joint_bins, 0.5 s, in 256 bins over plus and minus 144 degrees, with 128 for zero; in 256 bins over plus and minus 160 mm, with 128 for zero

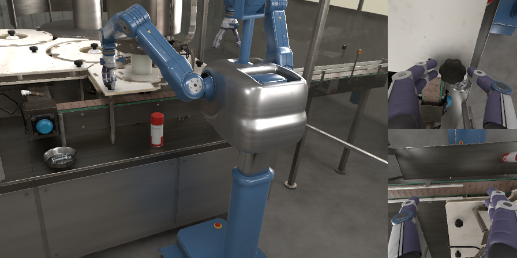R joints 161 0 80 0 -81 -90, 547 -225 493, 0 0 -100, 0 100 0, 126, tips 0 -75 146, 12 74 147, -12 74 147. L joints 151 31 85 -30 -64 2, 554 422 328, 0 0 -100, -100 -8 0, 57, tips 0 38 146, 12 -37 147, -12 -37 147. Torso joints 745. Camera -998 793 905, 78 -43 -46, -45 -89 7

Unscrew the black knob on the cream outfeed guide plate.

128 128 128 128 128 128 255 128 128 128 128 128 128 128 128 128 128 128 128 128 128 71 115 128 128 128 128 128 128 128 128 128 128
